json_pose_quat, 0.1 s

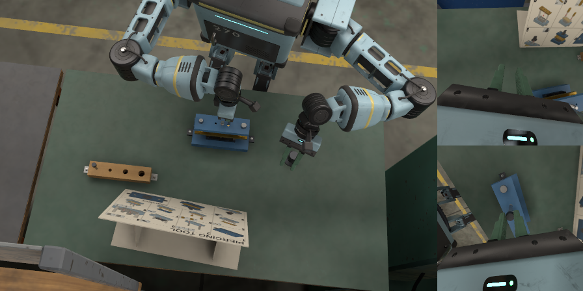R 365 58 1052, -1 10 -99, 99 12 0, 17. L 460 281 1066, 57 -6 -82, -9 -100 0, 25. Base. Camera 946 157 2349, -34 -7 -94, -35 94 5
{"right": {"position": [0.365, 0.058, 1.052], "rotation": [0.040, -0.664, -0.746, -0.034], "gripper": 0.017}, "left": {"position": [0.460, 0.281, 1.066], "rotation": [0.015, 0.953, -0.044, 0.300], "gripper": 0.025}, "base": [0.000, 0.000, 0.000]}

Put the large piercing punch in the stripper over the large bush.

{"right": {"position": [0.365, 0.058, 1.048], "gripper": 0.000}}
